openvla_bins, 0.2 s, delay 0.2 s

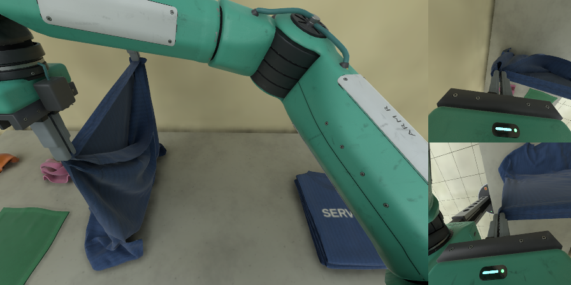R -241 13 304, 0 81 59, -1 -59 81, 2. L -236 -260 567, 0 51 86, 0 86 -51, 4. Base. Head 0 46. Camera 1531, 0 -69 -72

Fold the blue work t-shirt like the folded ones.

145 138 138 128 128 128 4 145 137 139 128 128 128 7 128 128 128 128 128
